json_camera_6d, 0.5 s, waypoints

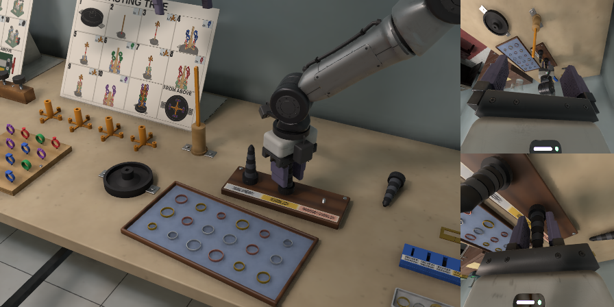R 115 42 1004, 0 82 57, 81 -33 48, 31. L -98 -311 1055, 10 93 35, 92 -22 32, 94. Base. Camera 670, 0 -82 -57
{"right": {"position": [0.115, 0.042, 1.004], "rotation": [-0.580, -0.464, 0.669, 0.814, -0.332, 0.476], "gripper": 0.031}, "left": {"position": [-0.098, -0.311, 1.055], "rotation": [-0.370, -0.291, 0.882, 0.924, -0.217, 0.316], "gripper": 0.094}, "base": [0.000, 0.000, 0.000]}

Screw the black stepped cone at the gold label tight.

{"right": {"position": [0.114, 0.041, 1.004], "rotation": [-0.770, -0.361, 0.526, 0.638, -0.440, 0.632], "gripper": 0.031}, "left": {"position": [-0.099, -0.311, 1.055], "rotation": [-0.370, -0.291, 0.882, 0.924, -0.216, 0.316], "gripper": 0.094}, "base": [0.000, 0.000, 0.000]}
